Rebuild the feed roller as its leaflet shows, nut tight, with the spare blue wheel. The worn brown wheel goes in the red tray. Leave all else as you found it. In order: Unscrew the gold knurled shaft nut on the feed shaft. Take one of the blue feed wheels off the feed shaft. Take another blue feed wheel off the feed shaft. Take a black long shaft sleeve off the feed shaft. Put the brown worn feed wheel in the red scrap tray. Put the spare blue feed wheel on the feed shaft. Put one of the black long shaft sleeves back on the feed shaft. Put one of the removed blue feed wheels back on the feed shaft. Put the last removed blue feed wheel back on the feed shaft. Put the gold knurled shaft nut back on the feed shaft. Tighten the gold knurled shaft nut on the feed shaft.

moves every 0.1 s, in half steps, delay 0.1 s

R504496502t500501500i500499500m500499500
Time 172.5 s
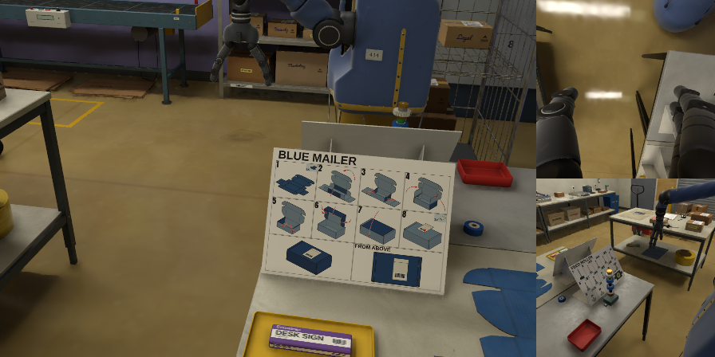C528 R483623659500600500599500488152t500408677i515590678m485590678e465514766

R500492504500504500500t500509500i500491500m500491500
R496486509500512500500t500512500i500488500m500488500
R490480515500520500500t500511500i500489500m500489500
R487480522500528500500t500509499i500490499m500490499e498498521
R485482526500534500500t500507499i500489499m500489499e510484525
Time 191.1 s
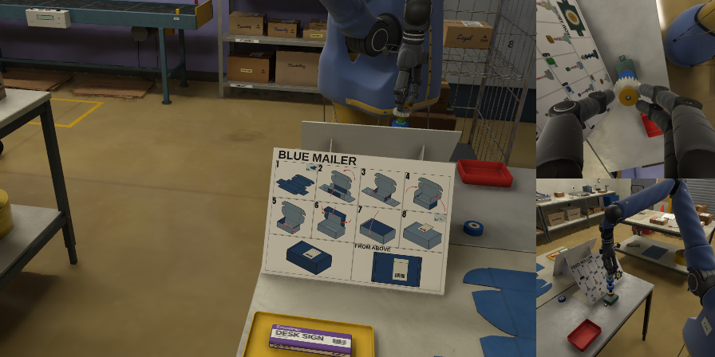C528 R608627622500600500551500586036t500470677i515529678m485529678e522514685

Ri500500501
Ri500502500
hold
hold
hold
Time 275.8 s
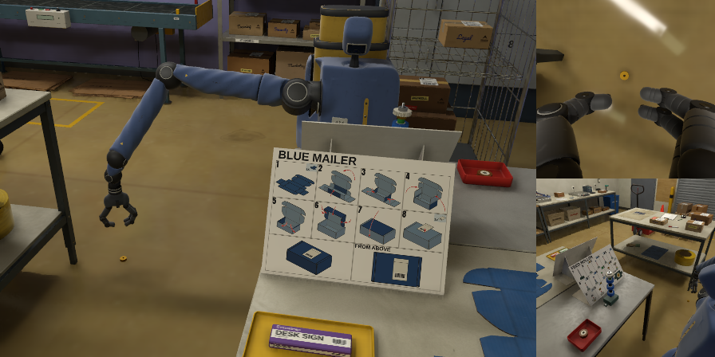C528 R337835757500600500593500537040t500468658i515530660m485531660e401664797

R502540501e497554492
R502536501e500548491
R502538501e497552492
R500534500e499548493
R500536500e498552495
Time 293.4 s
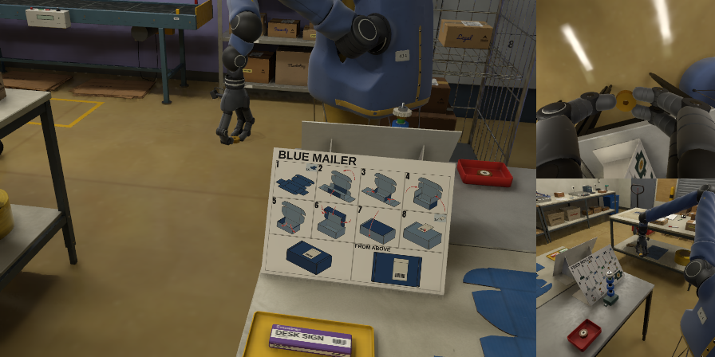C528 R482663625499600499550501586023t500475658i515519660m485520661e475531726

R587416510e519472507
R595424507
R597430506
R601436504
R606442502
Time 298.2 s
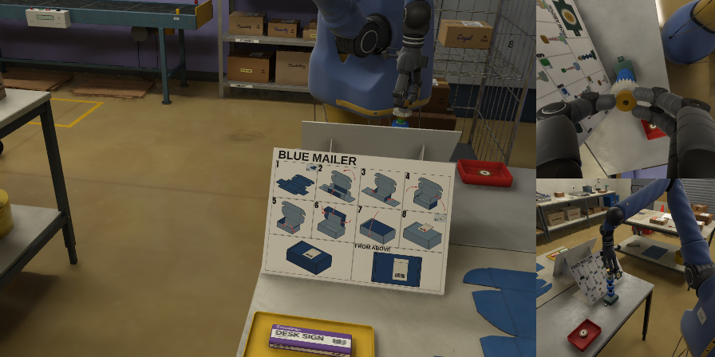C528 R608630622500600500551500586023t500475658i515519660m485520660e518510677

R501496503t500499500i500501500m500501500
Rt500498500i500502500m500502500
Rt500496500i500504500m500504500
R500496504t500495500i500505500m500505500
R502492505t500494500i500510500m500508500
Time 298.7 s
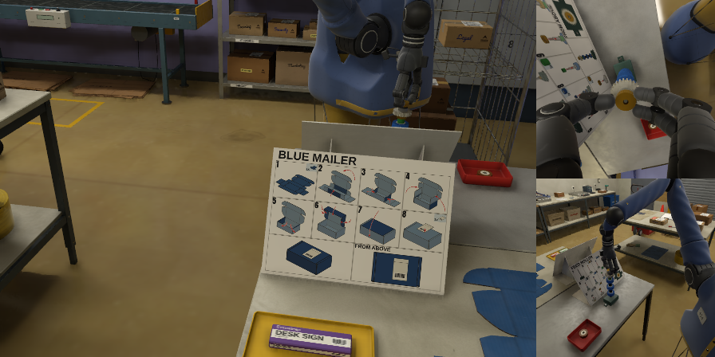C528 R608630622500600500551500586027t500472659i515521660m485522660e518510677

R502480505t500497500i500508500
R503468504
R501462503
R501466503
R501478503
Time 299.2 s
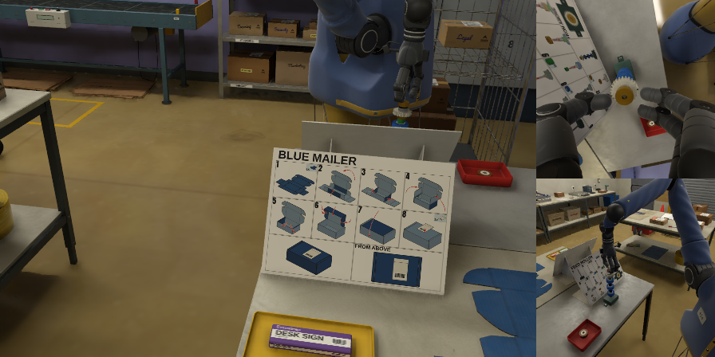C528 R609625622500600500551500586040t500468659i515530661m485530660e518508679

hold
hold
hold
Rm500501500
Rt500493507i500507506m500508506
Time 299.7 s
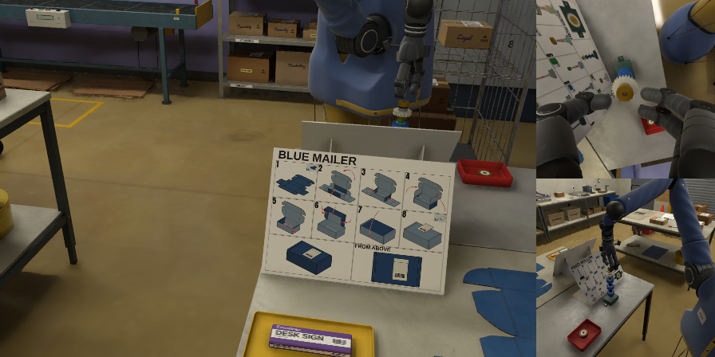C528 R609622622500600500551500586040t500468659i515531661m485530660e518507680

Rt500475518i500525517m500526517
Rt500455519i500546518m500546518
Rt500453511i500551510m500550510
Rt500469502i500535502m500534502
Rt500481497i500517498m500517498
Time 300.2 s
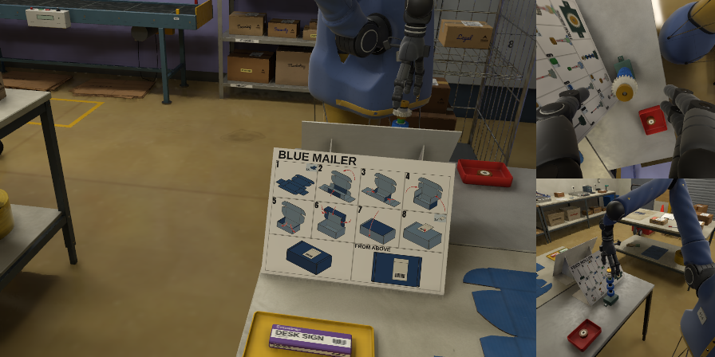C528 R609622622500600500551500586138t500420679i515581680m485580679e518507680

hold
Rt500495499m500502500
Rt500505500i500496500m500495500
Rt500513500i500488500m500487500
Ri500488500
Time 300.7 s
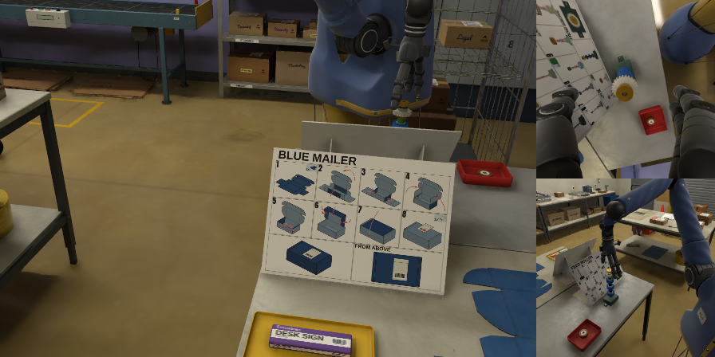C528 R609622622500600500551500586152t500411677i515587678m485587678e518507680

Rt500510500i500489500m500489500
Rt500507500i500489500m500489500
Rt500506500i500489500m500488500
Rt500505500i500489500m500489500
Rt500506500i500489500m500488500
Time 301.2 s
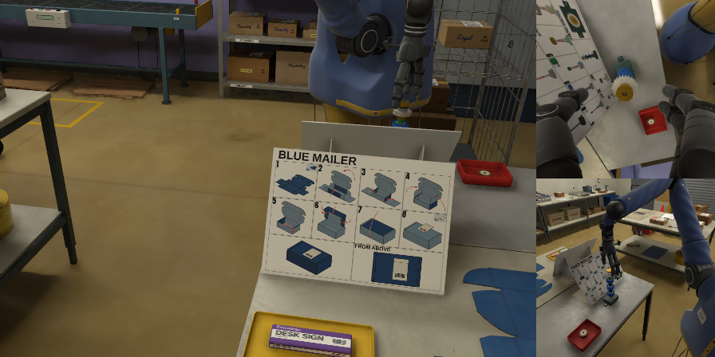C528 R609622622500600500551500586119t500427677i515568678m485567678e518507680

Rt500507500i500489500m500488500
Rt500508500i500489500m500488500
Rt500509500i500489500m500488500
Rt500509500i500488500m500488500
Rt500509500i500488500m500488500
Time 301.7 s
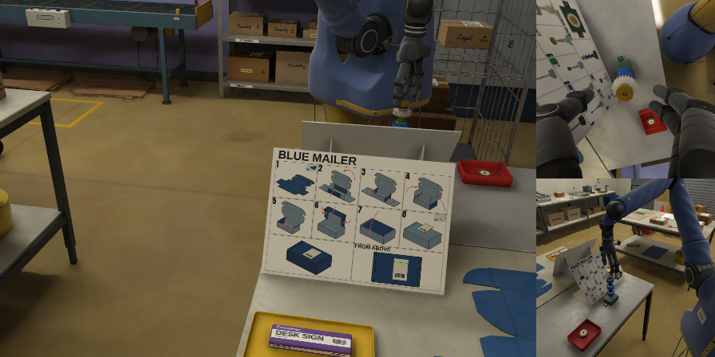C528 R609622622500600500551500586091t500437677i515552678m485550678e518507680

Rt500509500i500488500m500488500
Rt500509500i500488500m500488500
Rt500509500i500490500m500495500
Rt500511500i500495500m500495500
Rt500512500i500496500
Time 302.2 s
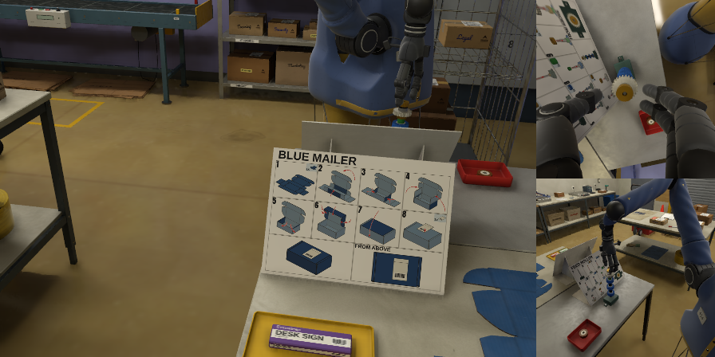C528 R609622622500600500551500586062t500451677i515536678m485536678e518507680

Rt500512500
Rt500502499i500497499m500497499
Rt500503499i500495499m500496499
Rt500502500i500499500m500499500
Rt500506499i500498500m500498500
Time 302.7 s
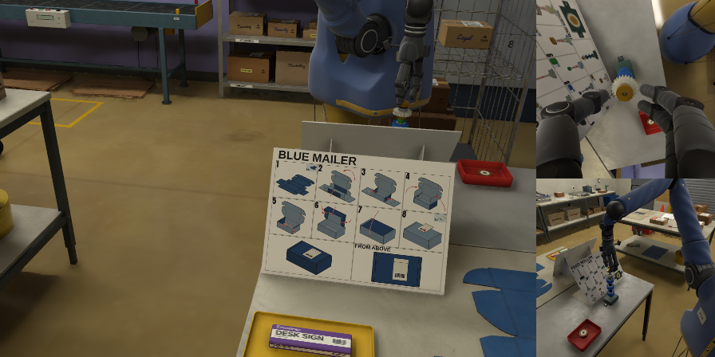C528 R609622622500600500551500586047t500461676i515531678m485531677e518507680

Rt500506499i500498500m500498500
Rt500502500i500502500m500502500
hold
hold
R501496503t500501500i500499500m500499500
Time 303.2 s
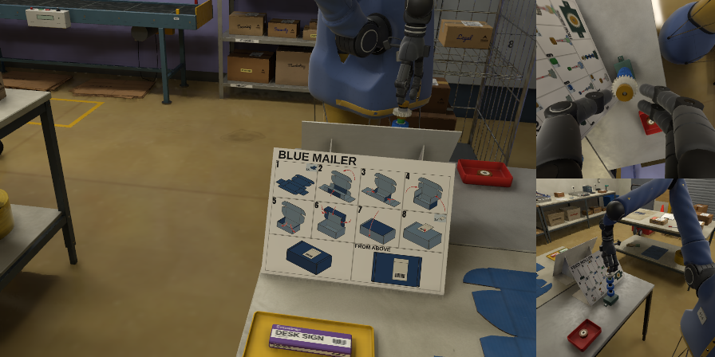C528 R609622622500600500551500586044t500466676i515533678m485533678e518507680

R501494503t500504499i500495499m500496499
R500494504t500501500i500499500m500499500
R500498504t500504500i500498500m500498500
R500514504t500500501m500500501
R501526503t500504500i500497500m500497500
R498522499t500499500i500501500m500500501
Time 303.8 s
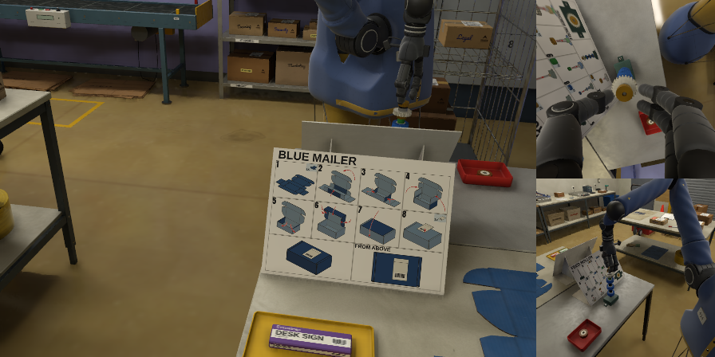C528 R609623622500600500551500586038t500469676i515530678m485530678e518508680

R497508496
R496498498m500501500
hold
R501496503
hold
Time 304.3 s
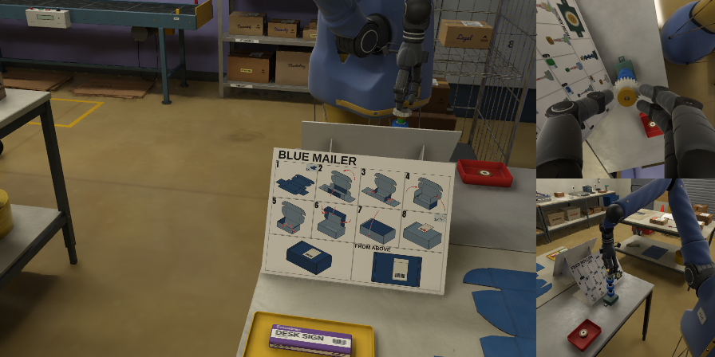C528 R608626622500600500551500586040t500468676i515531678m485530678e518509678

hold
Rt500503500i500498500m500497500
R501496503t500502500m500498500
Rt500502500
R502496501
R504498484
R511500465
R529502461t500499500
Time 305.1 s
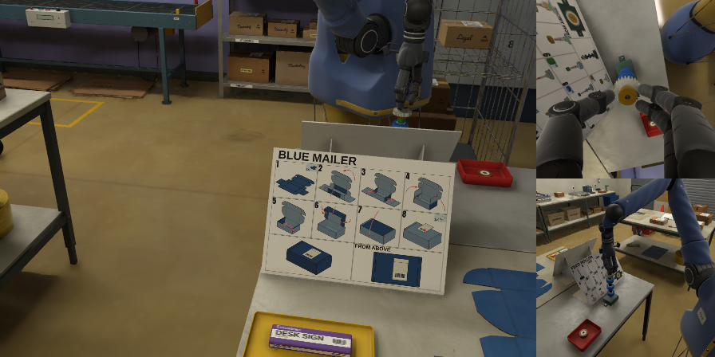C528 R608626620500600500551500586036t500471676i515529678m485528678e519509678

R545500473i500494499e530512457
R538500519i500489498e497530465
R514498565i500491499e465530494
R465494583i500498500e432530529
R427494566e416530547
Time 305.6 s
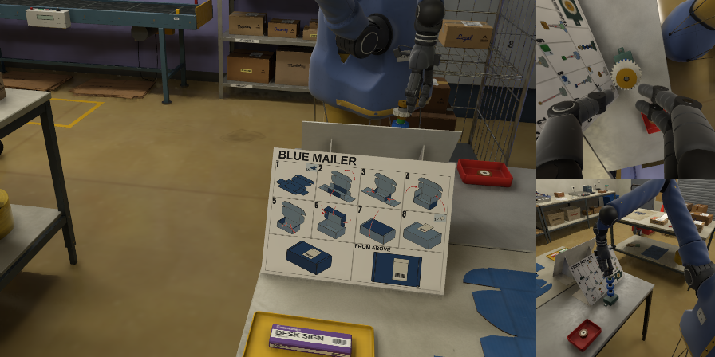C528 R615627620500600501551500586036t500470676i515528678m485528678e521511672

R411498522t500507499e429522547
R426496479t500511498
R477498457t500504499
R525500459t500501500
R554500464
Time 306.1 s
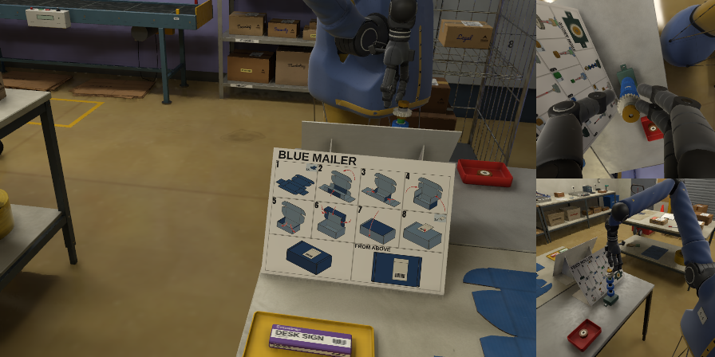C528 R599627623501600500551499586036t500471676i515528678m485530678e508516680

R562498462m500490498e554494451
R558500464t500499500m500487497e547502452
R554498473m500492498e541500462
R538500519i500488498m500499500
R516496566i500489498
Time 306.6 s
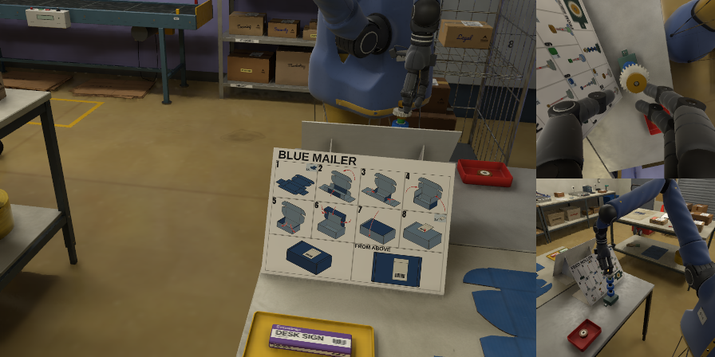C528 R613627615500600501551499586039t500470676i515535679m485527677e522512670

R467494584i500497500m500502501
R426494564i500501500
R409498521t500508499e427526548
R426498479t500512498e460514531
R477496457t500504499
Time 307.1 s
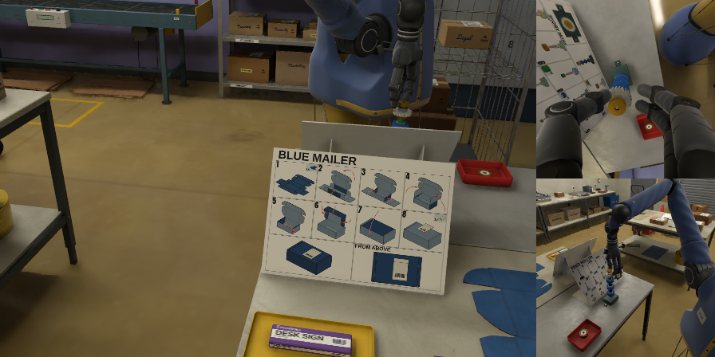C528 R603627627501600500551500586038t500467677i515528678m485528678e508517679

R527500460t500501500
R554500464t500499500
R560498461m500490498
R556498463m500488497e547500452
R554498473i500492499m500492498e538506456
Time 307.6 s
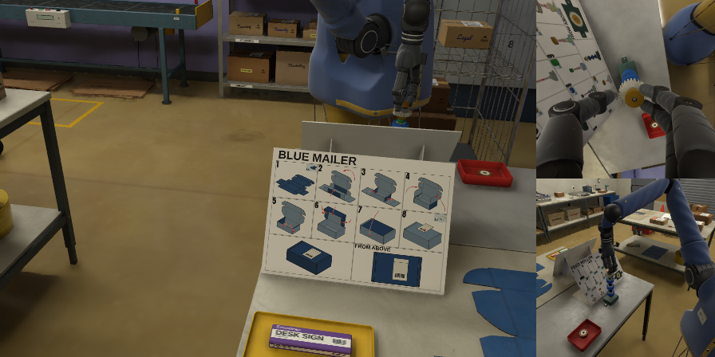C528 R608627618500600501551499586041t500471676i515536679m485533679e517513674

R538500517i500488498m500499500e512506481
R516496566i500490498m500501501e487494521
R467492584i500498500m500502501e445504548
R427492566
R407500521i500502501m500501500
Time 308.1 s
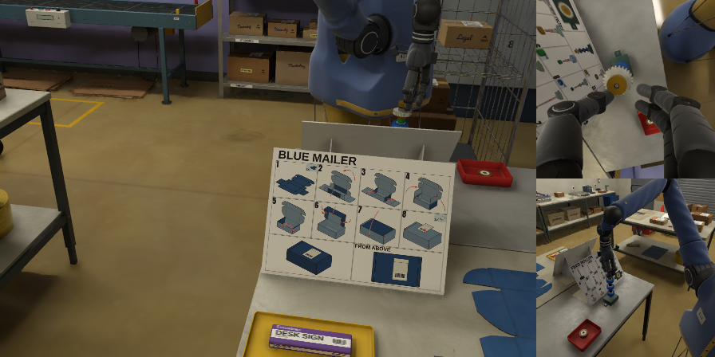C528 R613627624500600499551501586042t500463678i515527677m485528678e518512674

R424500478t500512498i500501500
R478500455t500504500
R527500460t500501500
R554498464t500499500
R560500461m500490499
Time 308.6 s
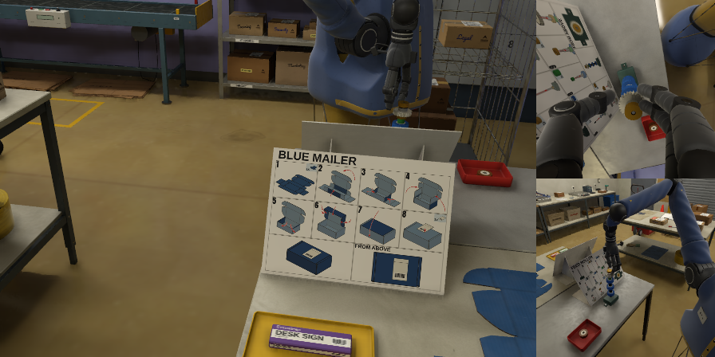C528 R602627621501600501551499586039t500471676i515528678m485537679e510516677

R556500463t500499500m500488498
R554498473
R538498517i500488498m500499500
R514496565i500490498
R466494581i500497499
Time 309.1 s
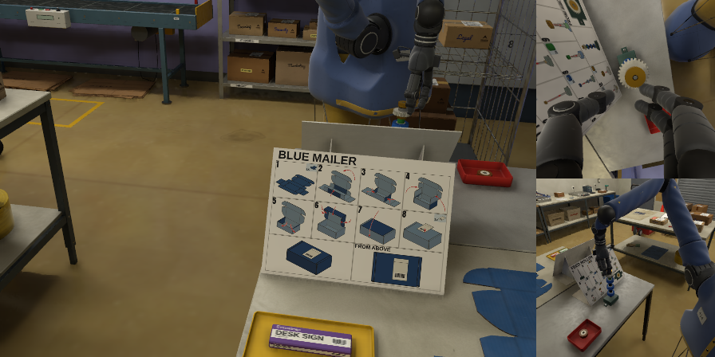C528 R615628616499600501551499586036t500470676i515530678m485527678e523511670

R426494564i500501500m500501500
R409500521t500508499
R426498479t500512498
R476500454t500504499
R526500462t500501500
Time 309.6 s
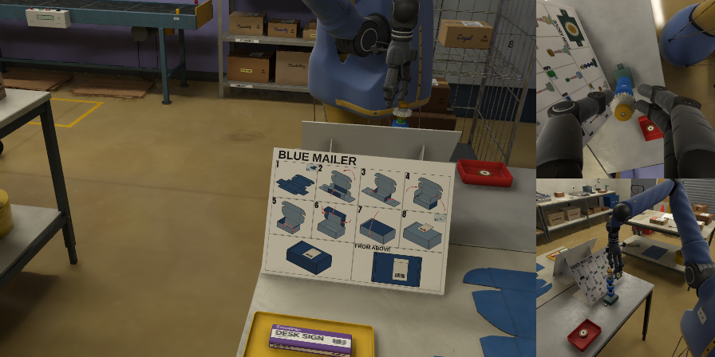C528 R600627625501600500551500586036t500470677i515528678m485528678e506518680

R552498486t500499500
R551500501m500491499
R530500508t500499500m500491498
Rm500497499
hold
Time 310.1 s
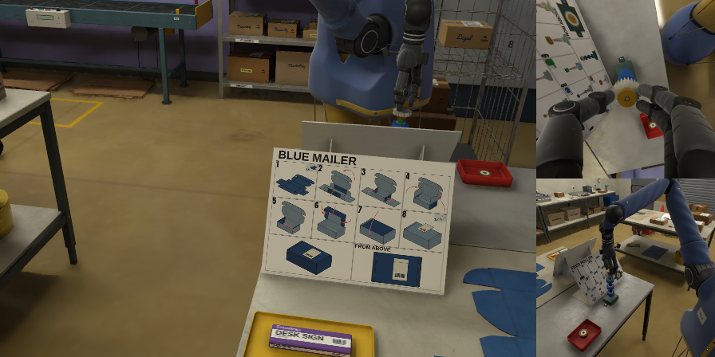C528 R608628622500600501551500586035t500471676i515528678m485528678e515514675

Rm500501500
R504498497
R505498480
R510498462
R529498461
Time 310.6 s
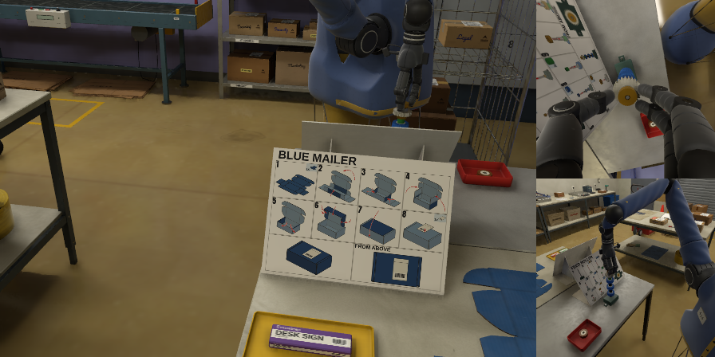C528 R609627620500600500551500586035t500470676i515528678m485528678e516514674

R545498473i500493499
R538500519i500489498
R513498567i500491498
R465494583i500498500
R425494565
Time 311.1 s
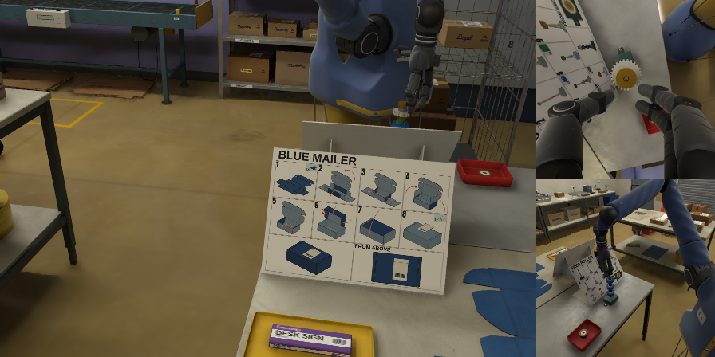C528 R615628620500600500551500586035t500470676i515528678m485528678e521511671

R409500521i500501501
R426498479t500511498i500501500e456520525
R477498457t500503499e509492500
R527498460t500501500
R555498465t500499500
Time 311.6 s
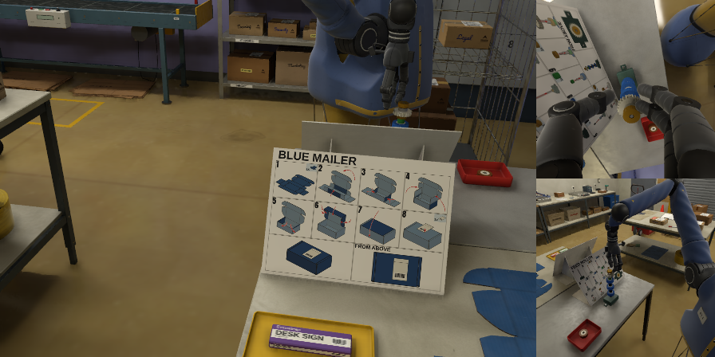C528 R599627623501600500551499586036t500471676i515528678m485530678e508517679

R560500461
R555502465m500489498
R554498473i500492499m500493499
R539498520i500488498m500498500
R514496565i500489498m500500501
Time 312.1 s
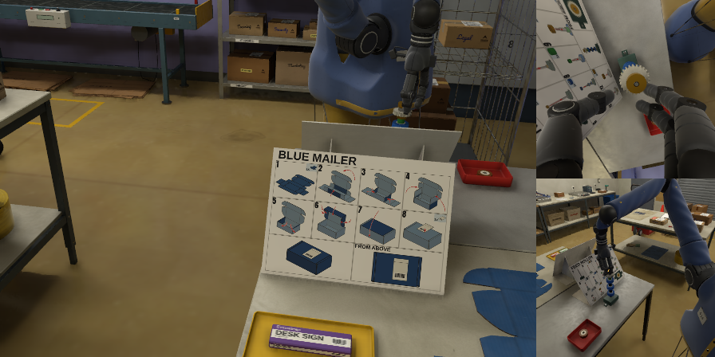C528 R613628615500600501551499586039t500470676i515535679m485528677e523511671

R468494582i500497500m500502501
R426494564i500501500e415528549
R409500521t500508499e429522547
R425498480t500512498e459514529
R477498457t500503500e505500494
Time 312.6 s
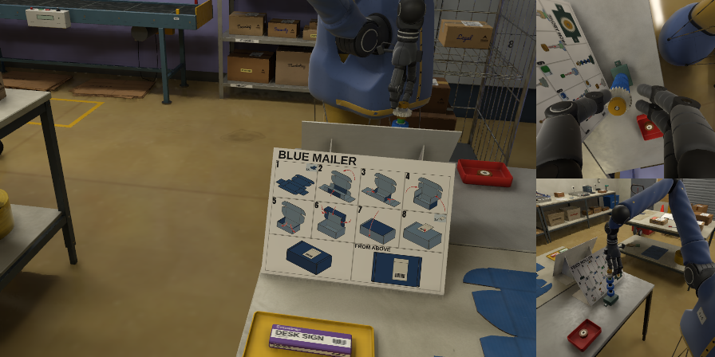C528 R604627627501600500551500586038t500467677i515528678m485528678e510514680

R525500459e531504460
R554500464e547500450
R560500461t500499500m500490498e553494453
R558498464m500487497
R555498474i500492499
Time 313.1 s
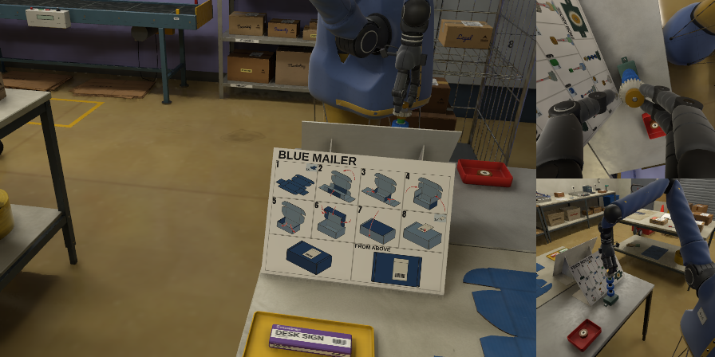C528 R607628618500600501551499586041t500471677i515536679m485533679e517513674

R540500518m500499500
R513498564i500491499
R466494581i500498500m500502501
R425494565
R409500521i500502500e429524547
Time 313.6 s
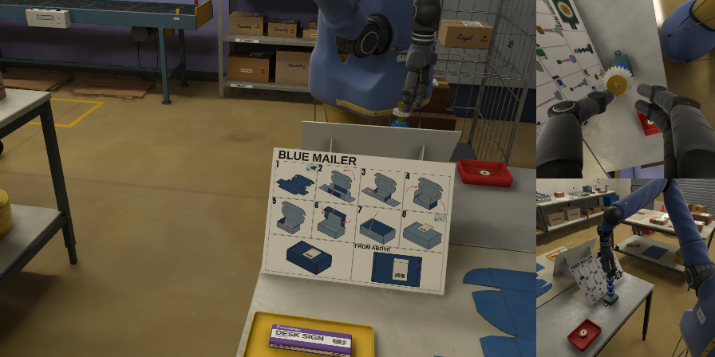C528 R613627624500600499551501586042t500463678i515527678m485527678e518512674

R426498479t500512498e461512530
R477496457t500504499i500501500
R525500459t500501500
R553500462e548498448
R560498461m500491498e551500447
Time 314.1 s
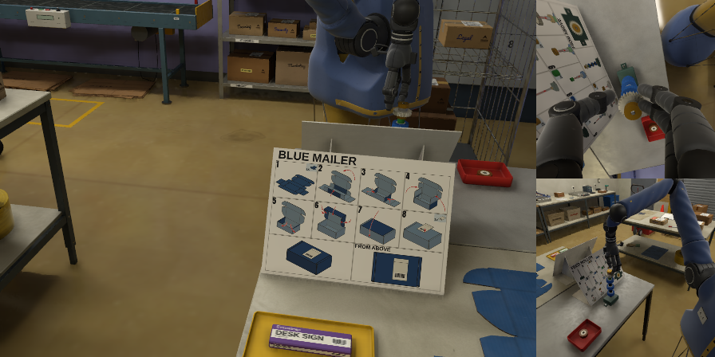C528 R602628622501600501551499586039t500471676i515529678m485537680e511514679

R556500463t500499500m500488497
R555498474i500492499m500492498
R540498518i500488498m500499500
R514496565i500490498
R465494583i500497500m500502501
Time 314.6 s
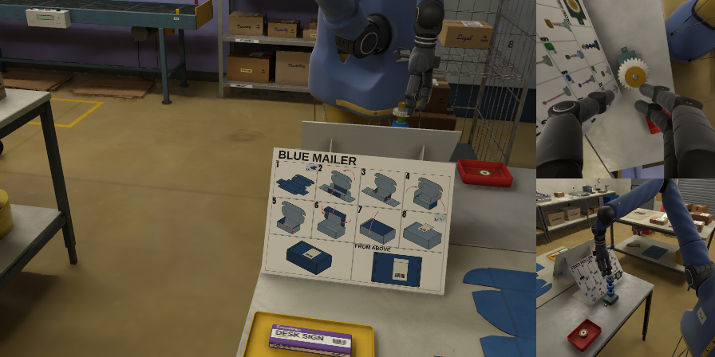C528 R615628616499600501551499586036t500470676i515530678m485526677e523511670

R425496565i500501500
R404500521e428524547
R423498479t500512498e460512531
R478496455t500504499e509496496
R526500462t500501500e539490470
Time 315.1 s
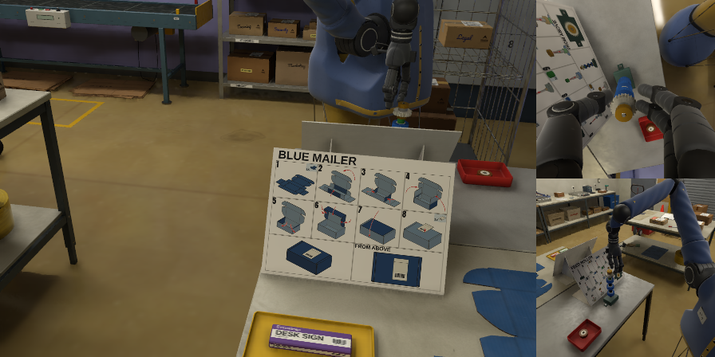C528 R600628625501600500551500586037t500469677i515529678m485528678e507516681

R551500483e546486467
R551498501m500491498e528502467
R531496509m500490498e508512475
Rm500497499e496514487
R501496503
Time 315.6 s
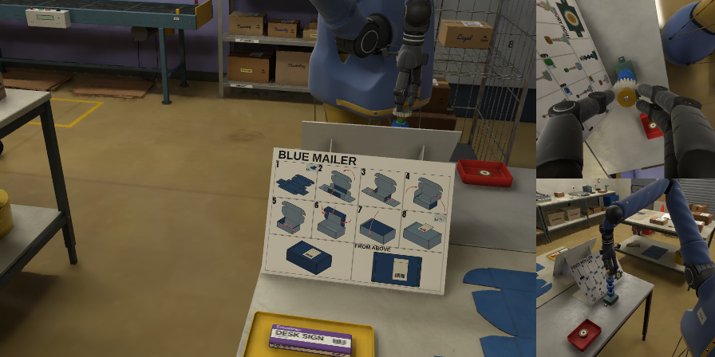C528 R608628622500600501551500586036t500470676i515529678m485529678e515514674

Rm500501500
hold
hold
Rt500508500i500492500m500492500
Rt500512500i500489500m500489500
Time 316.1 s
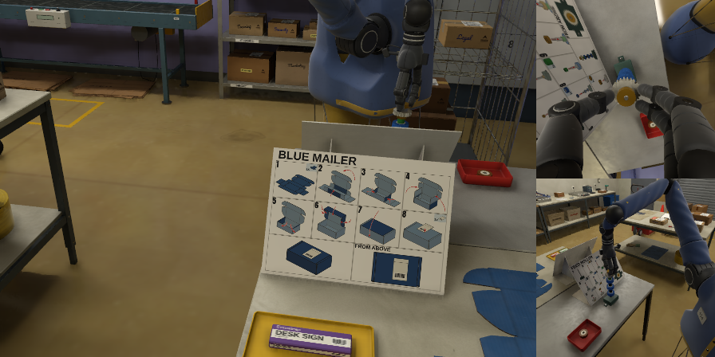C528 R608628622500600500551500586036t500470677i515529678m485528678e515515674

Rt500511500i500489500m500489500
Rt500502499i500501500m500501500
Rt500511494i500495497m500494496
Rt500522489i500487494m500485493
Rt500527487i500482492m500481492
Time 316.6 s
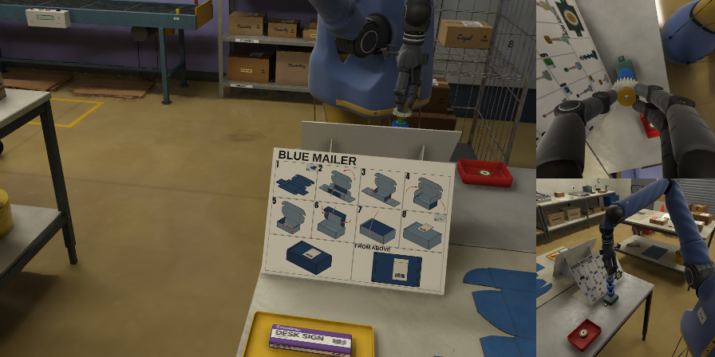C528 R608628621500600500551500586023t500476677i515522678m485522678e515515674

Rt500525488i500484493
R500494504500506500500t500527488i500482493m500480493
R500494504500520500500
R500494504500530500500
R500494504499534502500
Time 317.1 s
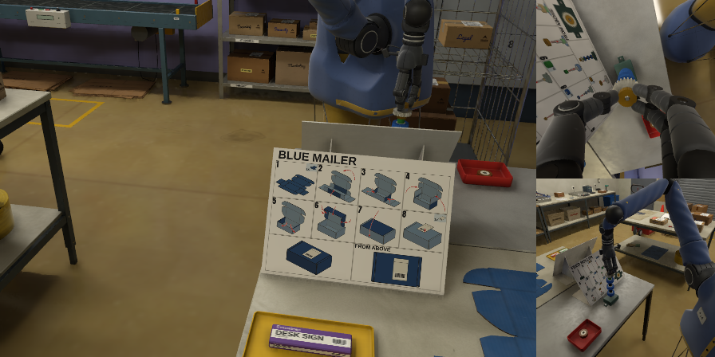C528 R608628621500600501556499583020t500478676i515520676m485521677e515515674

R501494503499536502500
R501494503498536499500i500484494m500478491
R502494501498536499500
R502494501500536500500
R504494502500530500500
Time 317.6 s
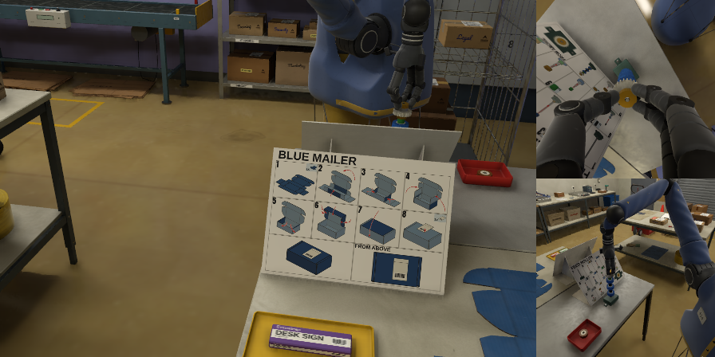C528 R608628622500600500578500562019t500479675i515518676m485522678e513516673

R504494502500522500500
R502494501500516500500
R501498503500500500500
hold
hold
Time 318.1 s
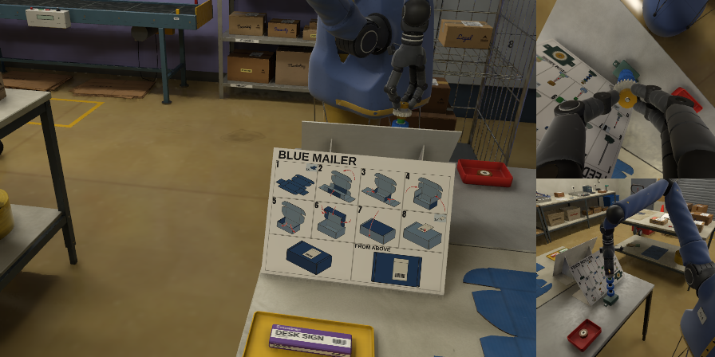C528 R607628622500600500586500551018t500479675i515517676m485523678e513517673

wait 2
Rt500524489i500487495
R501496503t500512496i500494498m500489497
R501494503t500499500i500501500m500500501
Rt500498500i500501500m500501500
Rt500497500i500503500m500502500
R503496504t500497499i500503499m500503499
